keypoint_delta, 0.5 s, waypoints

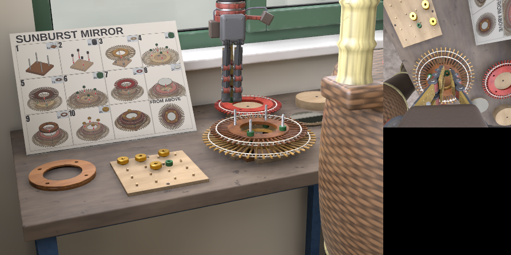R 79 337 1186, -1 100 -1, -9 1 100, 14. Camera 474, -1 33 94, 100 3 0

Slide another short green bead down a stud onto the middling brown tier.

R510517510502501507503500497
